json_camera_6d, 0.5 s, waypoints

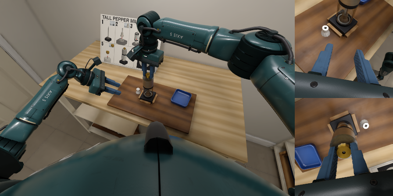R 4 -107 560, 0 62 78, -86 -40 31, 24. L -139 -44 582, 75 28 60, 20 77 -60, 40. Base. Head 4 52. Camera 562, 0 -61 -79
{"right": {"position": [0.004, -0.107, 0.560], "rotation": [-0.504, 0.677, -0.536, -0.864, -0.397, 0.311], "gripper": 0.024}, "left": {"position": [-0.139, -0.044, 0.582], "rotation": [0.631, -0.573, -0.524, 0.200, 0.772, -0.603], "gripper": 0.040}, "base": [0.000, 0.000, 0.000], "head": [0.063, 0.911]}

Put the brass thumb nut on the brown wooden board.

{"right": {"position": [0.004, -0.107, 0.561], "rotation": [0.508, 0.674, -0.537, -0.861, 0.397, -0.318], "gripper": 0.000}, "left": {"position": [-0.139, -0.044, 0.583], "rotation": [0.631, -0.573, -0.524, 0.200, 0.772, -0.604], "gripper": 0.040}, "base": [0.000, 0.000, 0.000], "head": [0.063, 0.910]}
